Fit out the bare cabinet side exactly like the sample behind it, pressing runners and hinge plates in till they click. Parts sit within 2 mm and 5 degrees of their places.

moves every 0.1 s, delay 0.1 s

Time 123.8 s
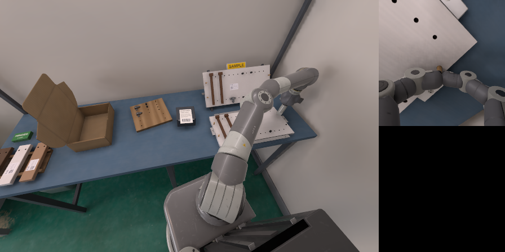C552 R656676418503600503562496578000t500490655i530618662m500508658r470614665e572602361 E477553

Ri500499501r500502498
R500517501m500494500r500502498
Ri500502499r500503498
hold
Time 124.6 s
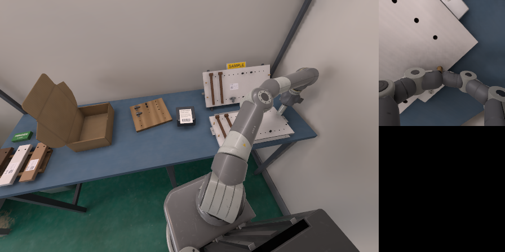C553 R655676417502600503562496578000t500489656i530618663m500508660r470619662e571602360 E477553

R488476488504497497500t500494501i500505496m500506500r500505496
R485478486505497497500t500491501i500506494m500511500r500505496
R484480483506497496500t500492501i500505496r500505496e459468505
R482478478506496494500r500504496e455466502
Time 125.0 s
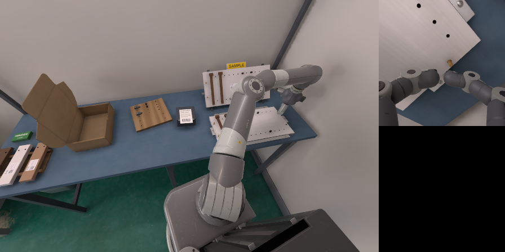C553 R650666412506599510559488580009t500483658i530622659m500515660r470621660e558590363 E477553

R479477476507496494500t500497500i500504496e456464496
R476477474507496494500i500502498r500503497e456462491
R475476471508495493500i500502498r500505496e455460485
R472474469508494492500i500503497
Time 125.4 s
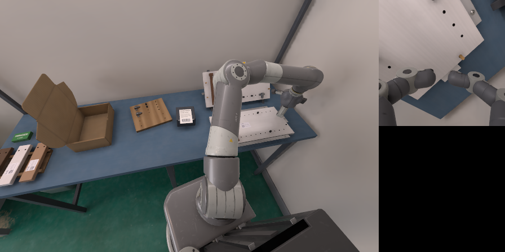C553 R640656401515596523551472581016t500479658i530622659m500519660r470621660e538574362 E477553

R467474468509494491500r500503497
R463474469509493491500e454455464
R460475472507492492500e458461461
R459478476505491493500e462466458
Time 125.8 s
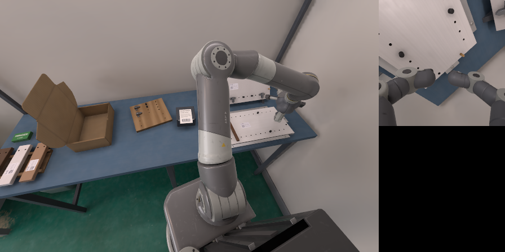C553 R626644388525588539537454581017t500479658i530622659m500519660r470625657e518554349 E477553

R460482482504491494500e466472458
R460483486503491495500e465483466
R459484491502490496500e463491470
R457486495501489496500e464494470
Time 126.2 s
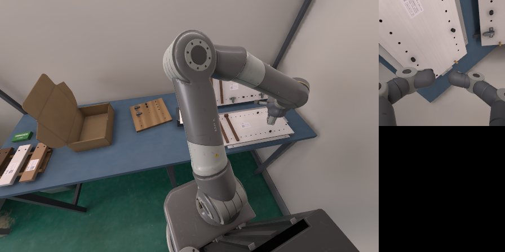C553 R608636381527583549521445581017t500479658i530622659m500519660r470625657e501541331 E477553

R455487497500488496500e463497469
R450487500499487497500e462501469
R446488504499486497500e461505470
R445489507499485497500e463508471
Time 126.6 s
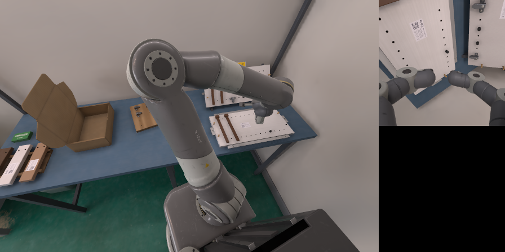C553 R586630380523581554502444583017t500479658i530622659m500519660r470625657e485539316 E477553

R446491509498485498500
R446492510498485498500
R445494511499484498500
R444496511499484498500
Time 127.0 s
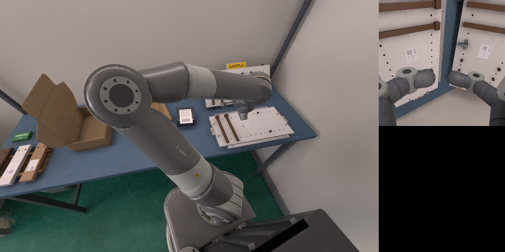C553 R562627383514581557480446582017t500479658i530622659m500519660r470625657e469544303 E477553

R445497511499485498500
R445499512500485498500
R445501512500485498500
R446503513500485497500
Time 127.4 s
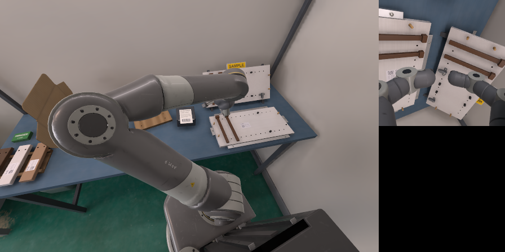C553 R537626388504581558460448575017t500479658i530622659m500519660r470625657e459548290 E477553

R446504513501484497500e488510481
R446506513501484497500e491509483
R447508513501485497500e493507485
R447509514501486498500e493507489
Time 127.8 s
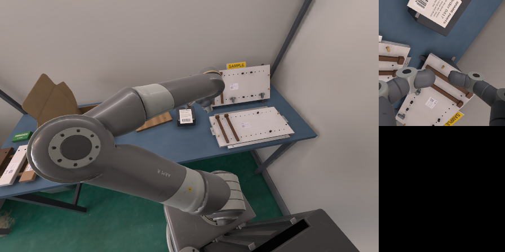C553 R513629394495581558440451563017t500479658i530622659m500519660r470625657e454553281 E477553

R448511515501486498500
R448512516501485497500
R449513518501486496500
R451515521499487496500
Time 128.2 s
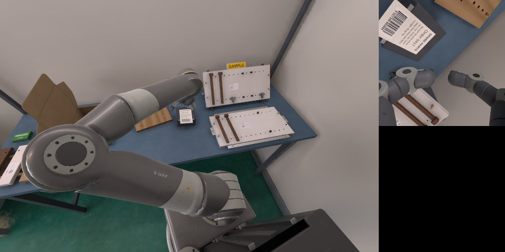C553 R490634401486581557426454548017t500479658i530622659m500519660r470625657e450556278 E477553

R452517524497486496500e494510519
R455518527496487496500e494511526
R457519529494488496500e495513533
R460521533492488495500e497515542
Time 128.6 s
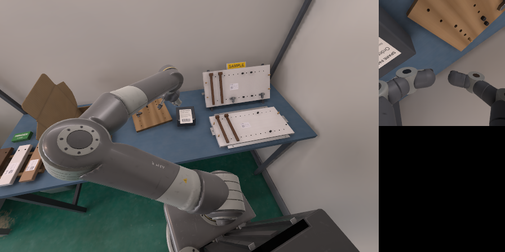C553 R468642411482585549414462535017t500479658i530622659m500519660r470625657e447562285 E477553

R464523536490489495500e500519549
R470524537488490495500e504521554
R476524537488491496500e508524558
R481522535488493497500e511527556
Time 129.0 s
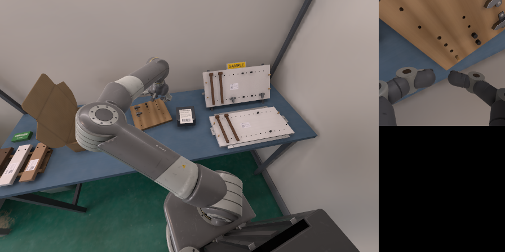C553 R453652426483593531407475525017t500479658i530622659m500519660r470625657e447570306 E477553

R483521531489494497500
R484520529490494497500
R487520526491495498500
R489520523493496499500
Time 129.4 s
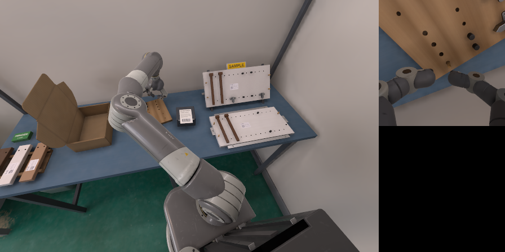C553 R445662439486598513403484520017t500479658i530622659m500519660r470625657e453583329 E477553

R489519520493496499500
R492518515494497499500
R496517511497498500500
R497511505499499501500
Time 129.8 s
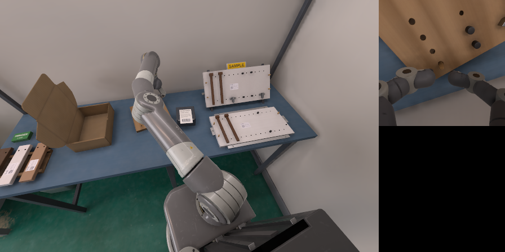C553 R440671446489599502402489516017t500479658i530622659m500519660r470625657e463595346 E477553

hold
hold
hold
hold
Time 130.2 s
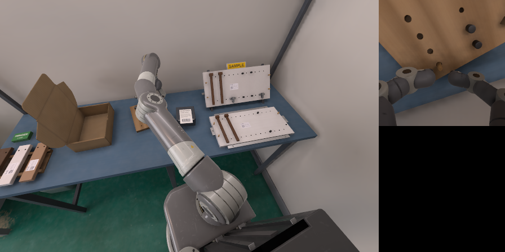C553 R440672447488599502402488515017t500479658i530622659m500519660r470625657e465598349 E477553

R500503500
R500507500
R500511500
R501512500
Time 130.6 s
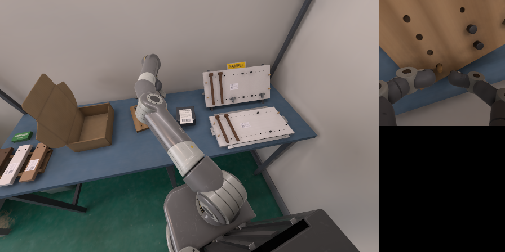C553 R440674447488599502402488515017t500479658i530622659m500519660r470625657e465598349 E477553

R501510500e497508500
R500507500
R499504500
hold
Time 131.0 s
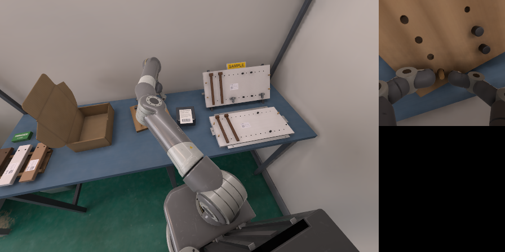C553 R440679447488599502402488515017t500479658i530622659m500519660r470625657e464601349 E477553

hold
Rt500504500i500502498m500496500
Rt500505500m500495500
Rt500505500m500495500
Rt500504500i500503497m500495500
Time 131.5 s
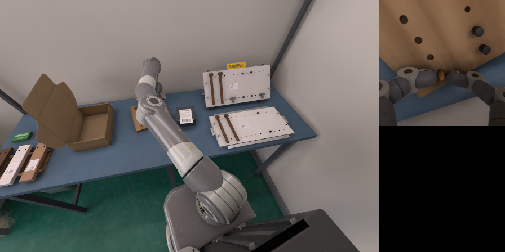C553 R440679447488599502402488515011t500481658i530621660m500516660r470625657e464601349 E477553

Rt500504500m500495500
Rt500501500m500498500
Rt500507495i500502498m500486492r500497503
Rt500516488i500499501m500474480r500493506
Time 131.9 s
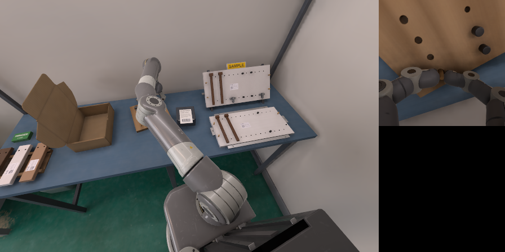C553 R440679447488599502402488515005t500485659i530621661m500512661r470625657e464601349 E477553

Rt500522483i500495504m500466470r500493506
Rt500521485i500493505m500467473r500492506
Rt500522485i500492506m500466473r500492506
Ri500492505r500492506
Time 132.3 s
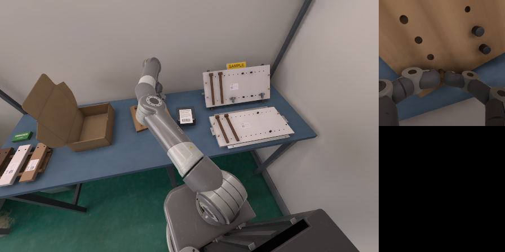C553 R440679447488599502402488515001t500486657i530615665m500510659r470618663e464601349 E477553

Ri500492505r500492505
R500499500i500494504r500492505
R500493500i500493504r500492505
R501486500501500500500t500522484r500492505
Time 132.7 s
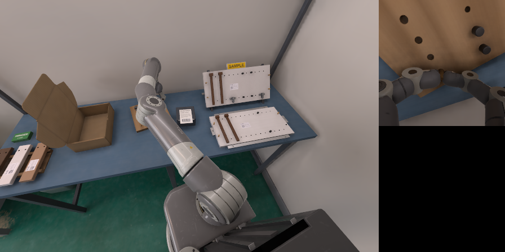C553 R440679447488599502402488515001t500486657i530606671m500510659r470607670e464601349 E477553

R507480497504503501500
R514477494507506502500i500497501r500496502
R518477491509508503500
R521479490511510504500i500497501e479470463
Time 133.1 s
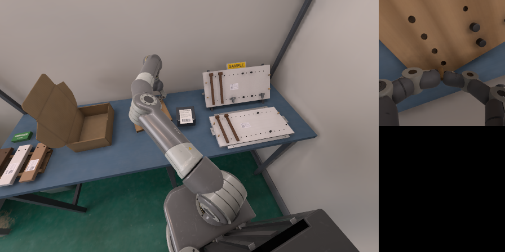C553 R443671446486599508403485519001t500486657i530600674m500511659r470600675e460593342 E477553

R524481490512511505500i500496502r500498500e481474462
R527482489513512506500e484475462
R531482487514513507500i500497501r500497501e487475462
R537482485514516508500e491477464
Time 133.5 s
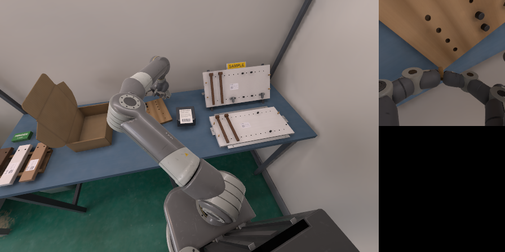C553 R453662442481594529409472530001t500486657i530596676m500510659r470597675e452580326 E477553

R541485484512518509500e494481469
R545488484509519509500e497484477
R546490484506520509500e499487483
R548493484503521509500e501491489
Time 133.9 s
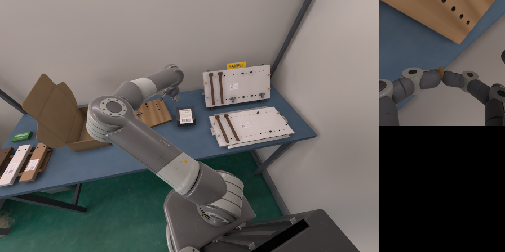C553 R470655436479583551424453546001t500486657i530594676m500511659r470595676e449571312 E477553

R549495484502521509500e502494494
R550497484500521509500e503494498
R551498485499521509500
R550500486499521508500
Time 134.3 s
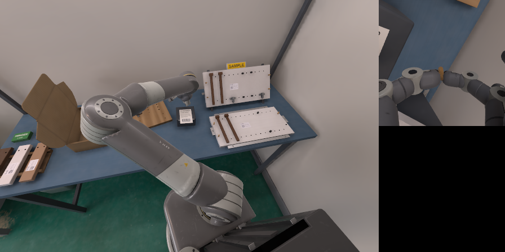C553 R492652429485579560450442564001t500486657i530594676m500510659r470595676e450567309 E477553

R550501486498522508500
R550502485498522508500
R550502485498522508500e506501512
R550502485498522508500
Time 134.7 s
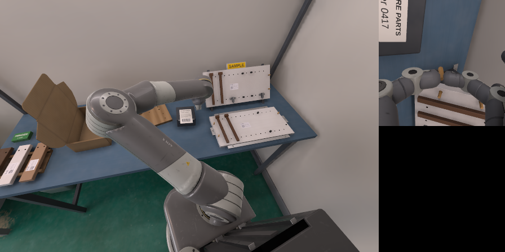C553 R515652422495578562482438577001t500486657i530594676m500510659r470595676e453564313 E477553

R549502486499522507500
R550502485500522507500
R550502485500522508500
R550503485500522508500
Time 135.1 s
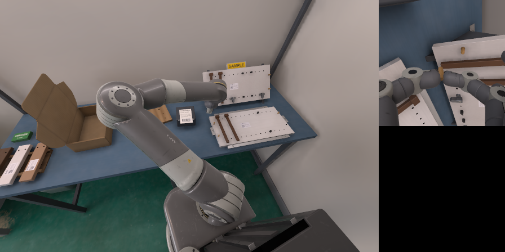C553 R537653415506579561517439578001t500486657i530594676m500510659r470595676e457564319 E477553

R550503485501522507500
R549503485501522507500e513505523
R549502484502522507500e516505524
R549503485502521507500e518505524
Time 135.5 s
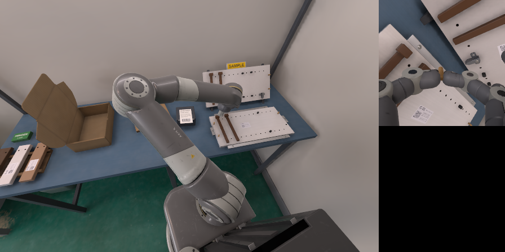C553 R559654409516580558549443566001t500486657i530594676m500510659r470595676e464565329 E477553

R549503484503522507500e520505524
R549503484503522506500
R549504484503522506500
R549504485504522506500
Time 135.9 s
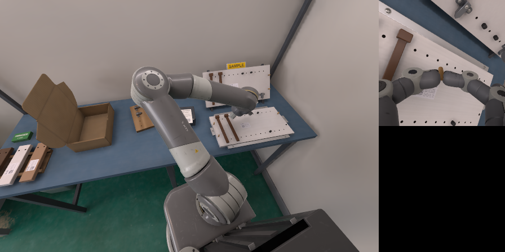C553 R581656401526580554574447542001t500486657i530594676m500510659r470595676e474567340 E477553

R550504486504522507500
R550504486503522507500
R550504487502521508500
R550504489501521509500e538510523
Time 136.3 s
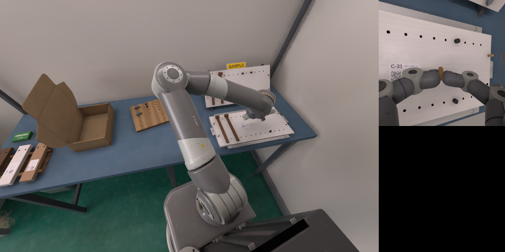C553 R604658395535581548589455512001t500486657i530594676m500510659r470595676e487569351 E477553

R551504491500521509500
R549505494498520510500
R547505496497520511500
R544505500494518512500e549520517
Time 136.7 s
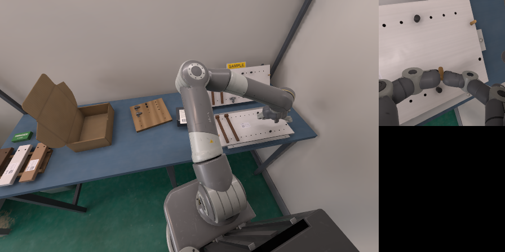C553 R626660390535586536593469482001t500486657i530594676m500510659r470595676e507573360 E477553

R542505503491516513500e554523515
R538506505490515513500e556522510
R535506505490513512500e557522505
R531507506490512511500e556523501
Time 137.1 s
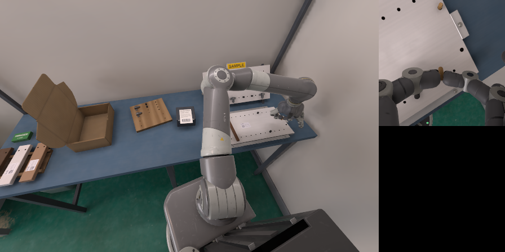C553 R645663390524596517591484461001t500486657i530594676m500510659r470595676e531582366 E477553

R528510506490511510500e555524497
R525513506491509508500e552524494
R518514504494506506500e536521493
R509512503497504503500
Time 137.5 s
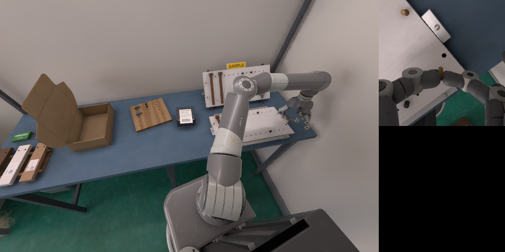C553 R657667392510599498584490447001t500486657i530594676m500511659r470595676e555593365 E477553

R502507502
R500502501
hold
hold
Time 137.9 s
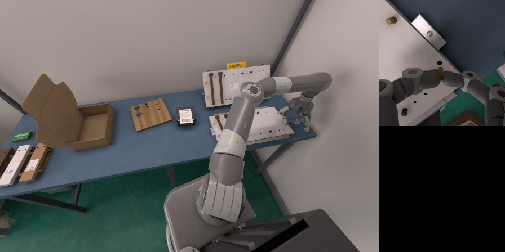C553 R659671393507600495583491444001t500486657i530594676m500511659r470595676e561597364 E477553

R499504500
R499508500
R500510500
R500509500
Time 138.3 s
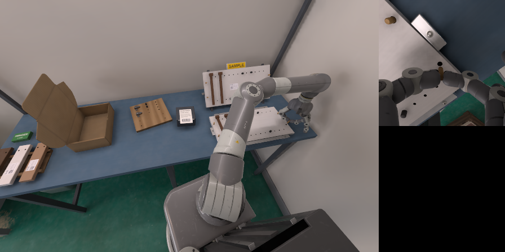C553 R659673393507600495583491445001t500486657i530594676m500511659r470595676e561598364 E477553

R500507500
R499506500
R500506500
R500506500
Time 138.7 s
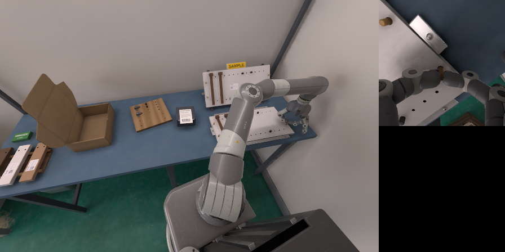C553 R659676393507600495583491445001t500486657i530594676m500511659r470595676e561599365 E477553

hold
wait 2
R500501500
R500499500t500517489m500472481
R500499499t500506497m500489495
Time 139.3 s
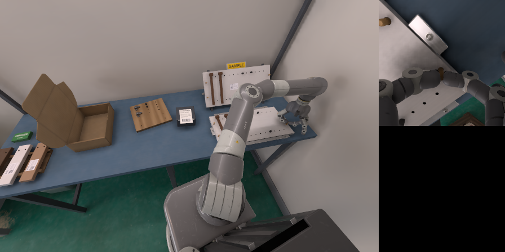C553 R659677393507600495583491445001t500486657i530594676m500511659r470595676e561600365 E477553

R500499500t500499500m500500501
Rt500498500m500502500
Rt500497499m500503499
Rt500496499m500503499
hold
